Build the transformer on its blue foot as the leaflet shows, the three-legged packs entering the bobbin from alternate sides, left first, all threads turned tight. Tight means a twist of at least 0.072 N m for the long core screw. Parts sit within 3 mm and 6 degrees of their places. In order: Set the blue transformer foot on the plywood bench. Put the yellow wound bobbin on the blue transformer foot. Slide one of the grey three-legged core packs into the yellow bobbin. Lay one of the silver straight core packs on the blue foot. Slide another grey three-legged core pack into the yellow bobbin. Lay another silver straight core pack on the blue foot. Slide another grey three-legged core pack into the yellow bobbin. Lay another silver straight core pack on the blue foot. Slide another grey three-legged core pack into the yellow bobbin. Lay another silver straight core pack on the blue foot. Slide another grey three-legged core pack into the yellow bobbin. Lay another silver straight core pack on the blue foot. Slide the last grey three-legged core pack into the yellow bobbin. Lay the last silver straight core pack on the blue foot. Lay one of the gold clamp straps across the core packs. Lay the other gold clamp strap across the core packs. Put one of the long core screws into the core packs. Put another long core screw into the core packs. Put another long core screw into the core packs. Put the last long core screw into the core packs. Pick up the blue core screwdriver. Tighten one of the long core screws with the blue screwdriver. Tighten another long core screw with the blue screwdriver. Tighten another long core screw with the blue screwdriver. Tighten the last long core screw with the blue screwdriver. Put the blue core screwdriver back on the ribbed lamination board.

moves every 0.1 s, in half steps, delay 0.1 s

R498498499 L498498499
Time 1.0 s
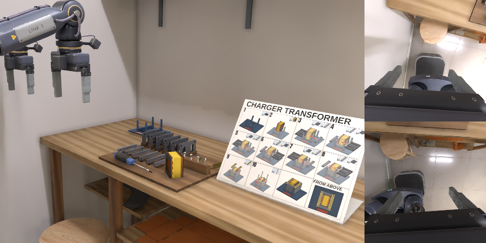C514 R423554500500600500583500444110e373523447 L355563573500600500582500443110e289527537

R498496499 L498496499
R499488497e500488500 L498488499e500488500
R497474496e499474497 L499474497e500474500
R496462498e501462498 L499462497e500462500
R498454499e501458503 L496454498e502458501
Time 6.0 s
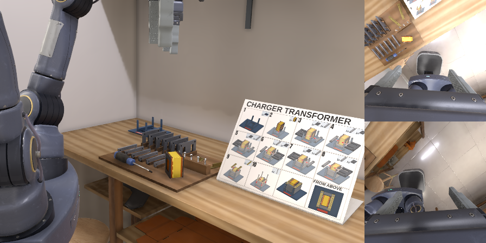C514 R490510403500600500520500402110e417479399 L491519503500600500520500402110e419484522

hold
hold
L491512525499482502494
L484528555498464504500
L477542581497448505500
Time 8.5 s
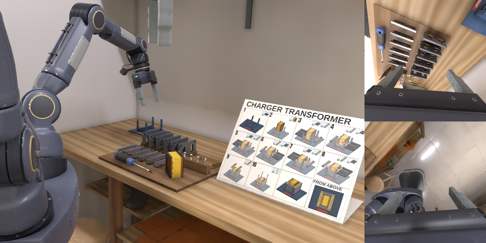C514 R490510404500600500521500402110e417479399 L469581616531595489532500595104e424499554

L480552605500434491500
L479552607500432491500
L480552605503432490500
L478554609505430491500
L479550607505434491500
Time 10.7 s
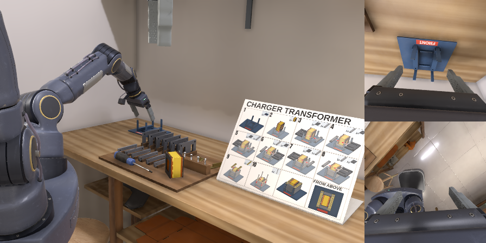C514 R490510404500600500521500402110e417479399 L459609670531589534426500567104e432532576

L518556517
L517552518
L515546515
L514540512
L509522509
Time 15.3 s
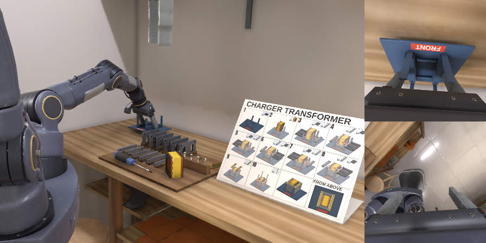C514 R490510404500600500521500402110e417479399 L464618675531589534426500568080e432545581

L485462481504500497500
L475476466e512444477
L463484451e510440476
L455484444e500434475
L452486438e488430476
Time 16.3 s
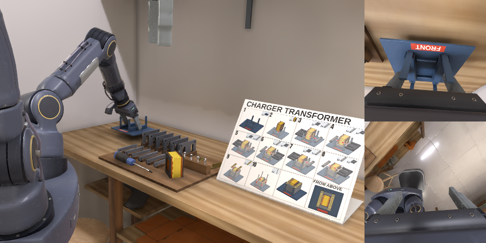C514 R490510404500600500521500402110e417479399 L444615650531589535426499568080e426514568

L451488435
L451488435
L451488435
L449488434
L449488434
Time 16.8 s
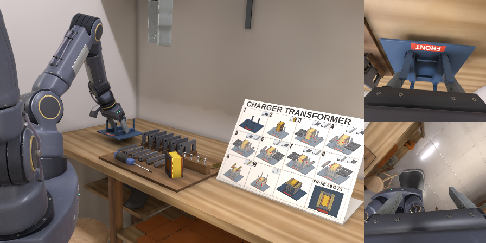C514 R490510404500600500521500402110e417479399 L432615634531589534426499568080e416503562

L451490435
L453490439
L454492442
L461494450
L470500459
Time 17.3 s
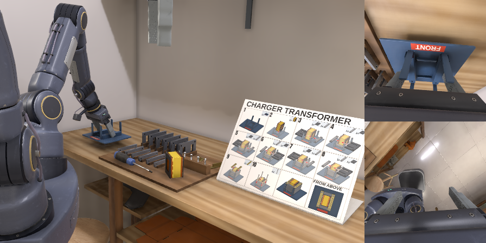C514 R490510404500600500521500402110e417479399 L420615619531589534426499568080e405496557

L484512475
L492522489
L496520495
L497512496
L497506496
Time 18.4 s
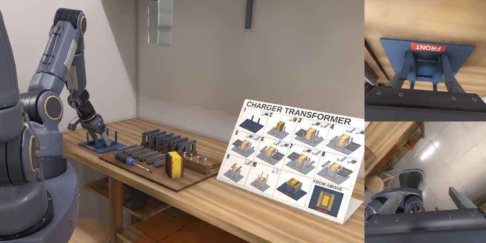C514 R490510404500600500521500402110e417479399 L418624616531589534426500568080e405501563

hold
L499496497500500500500
hold
hold
hold
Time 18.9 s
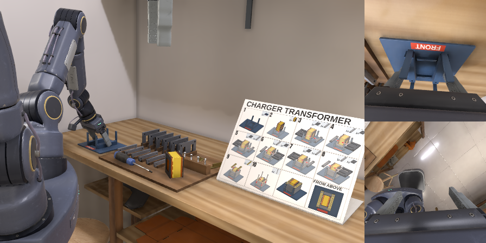C514 R490510404500600500521500402110e417479399 L418623617531589535426500567099e405501563

hold
hold
L495490493
L489474487
L484456483
L480444478
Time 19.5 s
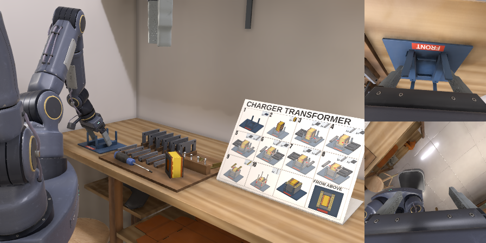C514 R490510404500600500521500402110e417479399 L417620615531589534426500567100e403497559

L480446478
L485460481
L490474488
hold
hold
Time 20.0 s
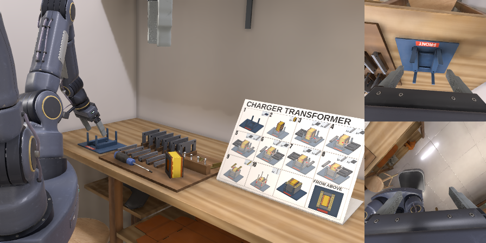C514 R490510404500600500521500402110e417479399 L413610611531589534426500567100e399491550

hold
hold
hold
L498500499
hold
hold
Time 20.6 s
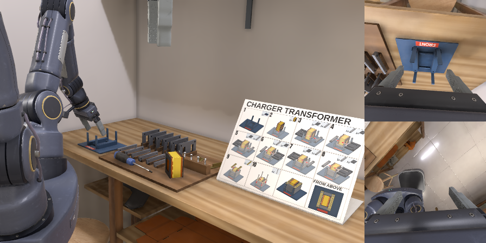C514 R490510404500600500521500402110e417479399 L413610611531589534426500567100e399491550

hold
L513482484499512502475
L529466468498526504500
L555464448499542506500
L578470435497556510500
L591478426495562513500
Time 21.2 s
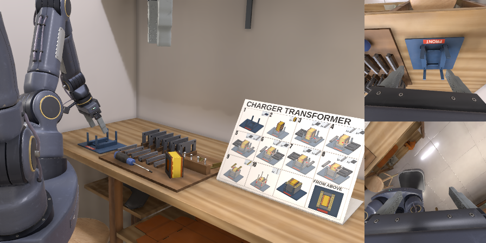C514 R490510404500600500521500402110e417479399 L422604603535590526443498582083e397487542

L594484421497564514500
L589488418499564515500
L588488416499564515500
L588490416500564516500
L589490414502564517500
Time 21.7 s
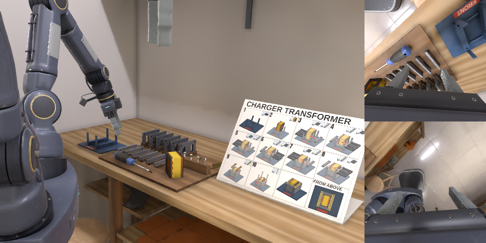C514 R490510404500600500521500402110e417479399 L446601582530595504499496600075e398485539

L586490415505564516500
L587490413505564516500
L585488416505562516500
L586488415505564516500
L586486419506564514500
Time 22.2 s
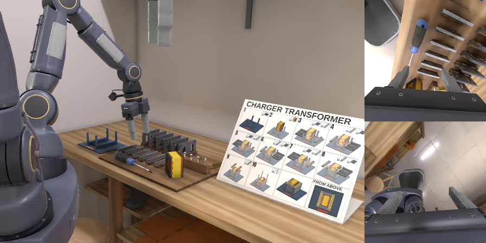C514 R490510404500600500521500402110e417479399 L470598560514599496555496583075e411487539

L586486424507564513500
L584488432506562510500
L580490436507558508500
L565492451506548506500
L547494466505534503500
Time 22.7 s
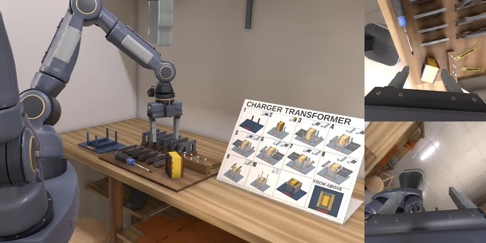C514 R490510403500600500521500402110e417479399 L492595541501600498591500541075e429491534

L524496485502518501500
hold
hold
hold
hold
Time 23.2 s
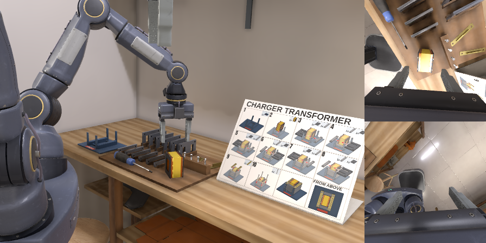C514 R490510403500600500521500402110e417479399 L497595538500600499595500530075e432492534

hold
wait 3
L497526501
L497554501503500499500
L497564501
L498558499e532522508
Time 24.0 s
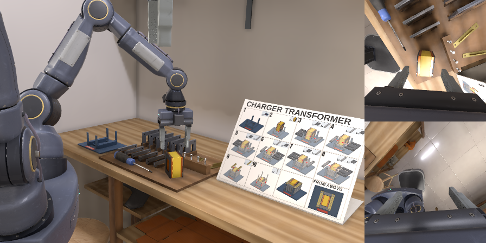C514 R490510403500600500521500402110e417479399 L497604539500600500595500530075e437495534

L496552500
L498544499
L498526499
hold
hold
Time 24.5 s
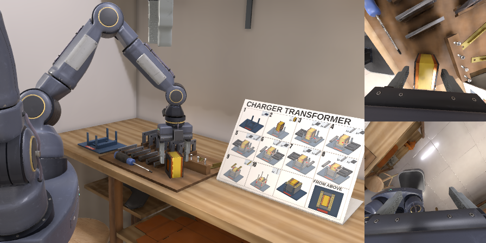C514 R490510403500600500521500402110e417479399 L496613538500600500595500530075e442498535

hold
L498498499500500500460
L498498499500500500460
L500498500500500500460
hold
L497500501
L497500501500500500460
L498498499500500500460
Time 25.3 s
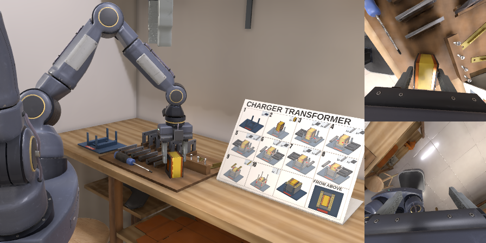C514 R490510403500600500521500402110e417479399 L496613539500600500595499530046e442498535

L498498499500500500490
L498498499500500500490
L498498499500500500490
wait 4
L498470499
L494444503
L477438522501508498500
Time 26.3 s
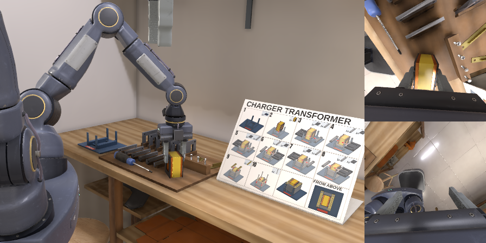C514 R491510404500600500521500402110e417479399 L496610539500600500595500530047e438496535

L455448546500518500500
L430464572500530500500
L413476587502538501500
L402482590502542501500
L401480588502542501500
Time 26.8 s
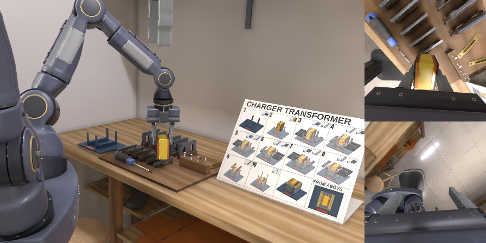C514 R490510404500600500521500402110e417479399 L481601555500600501600500507047e420490541

L401480588502542501500
L405480585500540500500
L403478589500540500500
L406478586502536501500
L406478591502534501500
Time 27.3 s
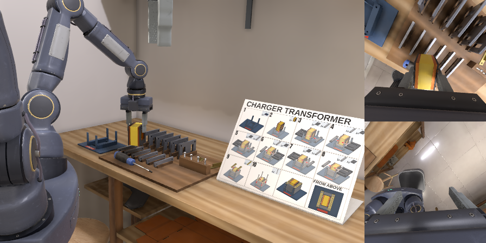C514 R490510404500600500521500402110e417479399 L455597578501600501596500470047e404488543

L406480591500534500500
L406484591500532500500
L407488593500530500500
L409496590499530502500
L415500584501528503500
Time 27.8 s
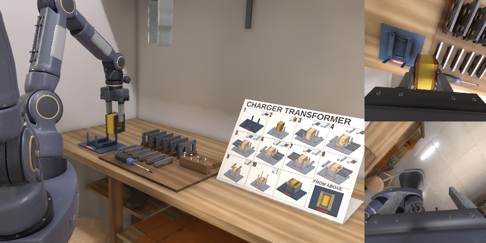C514 R490510404500600500521500402110e417479399 L431594603501600500583499444047e401490548

L431504565502522501500
L448502547502514501500
L474500523500508500500
L490496506
hold
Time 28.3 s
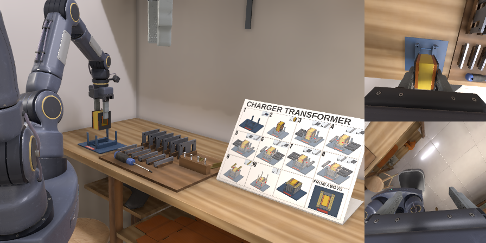C514 R490510404500600500521500402110e417479399 L417596617500600500574499433047e402493553

hold
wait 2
L500494496
hold
L500492496
hold
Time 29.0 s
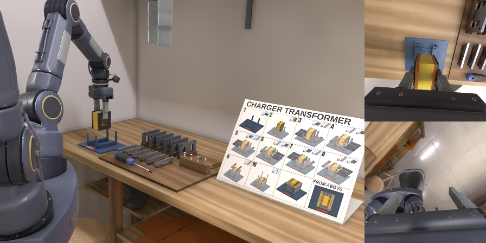C514 R490510404500600500521500402110e417479399 L418595616500600500574500433047e402493553

hold
hold
L501512498504500502500
L502532496508500506500
L503550495509500509500
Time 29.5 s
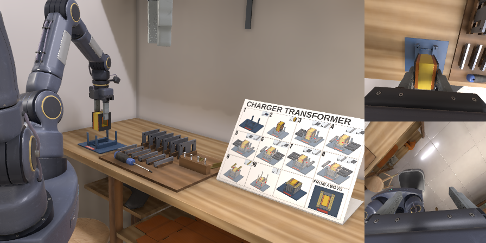C514 R490510404500600500521500402110e417479399 L418599616498600502574503433047e403494554

L502552496507500508500
L500542496504500505500
L497526496
L500510496
L500500496
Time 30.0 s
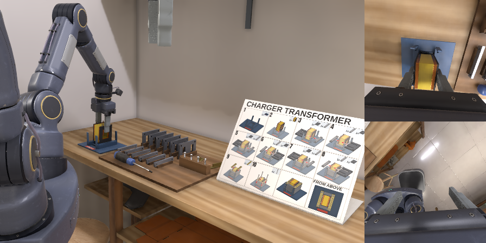C514 R490510404500600500521500402110e417479399 L419610616494600506574508433047e407497558

L497498496496500495500
L496504500490500490500
L495508502491500491500
L497510501497500494500
L498506499
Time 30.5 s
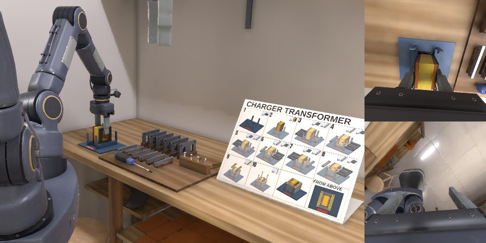C514 R490510404500600500521500402110e417479399 L418613616500600500574500433047e405499561

L496504498
hold
hold
L499496497500500500500
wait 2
L499500497500500500515
hold
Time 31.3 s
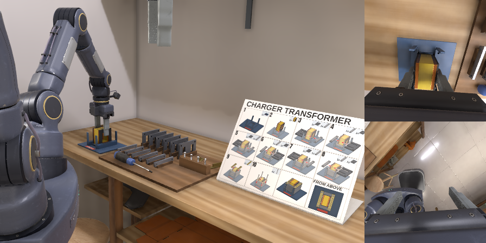C514 R490510404500600500521500402110e417479399 L418614616500600500574500433047e406500561

hold
hold
L498494499
L498472499
L498450499
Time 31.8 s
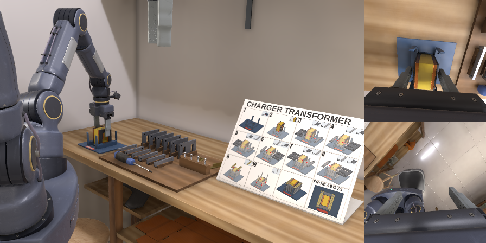C514 R490510404500600500521500402110e417479399 L418613616500600500574500433062e405499561

L497444496
L497454496
L499472497
hold
L498498499
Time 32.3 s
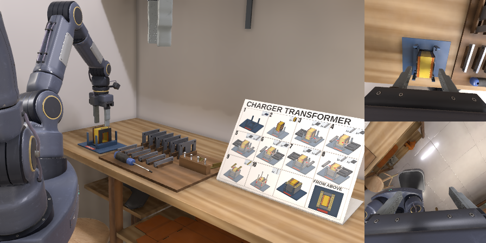C514 R490510404500600500521500402110e417479399 L418602616500600500574500433062e403495556

hold
hold
hold
L516496500504484500540
L538494500511468501540
L556492501518454500540
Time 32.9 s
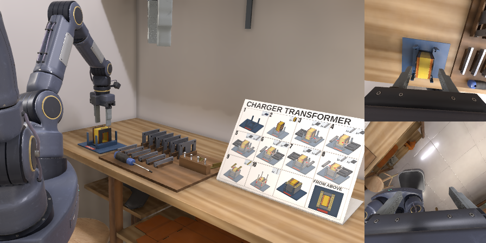C514 R490510404500600500521500402110e417479399 L422602616500600504581502442062e405495555

L564492503523446503540
L568494504528442503534
L572500502530440503500e549500485
L573502503531440501500
L573502503533442502500
